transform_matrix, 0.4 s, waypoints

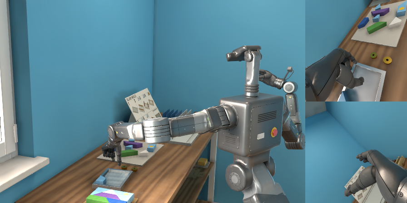R 282 -398 461, 63 77 8, 73 -62 29, 96, tips 15 -12 123, 21 106 124, 4 106 125, -13 107 122, -28 104 102. L 408 476 79, -2 -15 -99, -99 12 0, 30, tips 16 -16 124, 15 -78 125, 6 -43 74, -10 -41 65, -22 -40 59. Base. Camera -971 1384 736, 76 -62 -21, -63 -78 2
right matrix: -0.273 0.727 0.630 0.282 0.120 -0.624 0.772 -0.398 0.955 0.286 0.082 0.461; gripper: 0.096; thumb: 0.015 -0.012 0.123; index: 0.021 0.106 0.124; middle: 0.004 0.106 0.125; ring: -0.013 0.107 0.122; little: -0.028 0.104 0.102
left matrix: -0.122 -0.992 -0.020 0.408 -0.981 0.124 -0.151 0.476 0.152 0.001 -0.988 0.079; gripper: 0.030; thumb: 0.016 -0.016 0.124; index: 0.015 -0.078 0.125; middle: 0.006 -0.043 0.074; ring: -0.010 -0.041 0.065; little: -0.022 -0.040 0.059
base: 0.000 0.000 0.000

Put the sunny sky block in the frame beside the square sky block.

right matrix: -0.272 0.728 0.630 0.282 0.119 -0.624 0.773 -0.399 0.955 0.286 0.083 0.461
left matrix: -0.591 -0.807 0.020 0.442 -0.807 0.591 0.016 0.401 -0.025 -0.006 -1.000 0.079; gripper: 0.029; index: 0.015 -0.077 0.125; ring: -0.010 -0.040 0.066; little: -0.021 -0.039 0.060
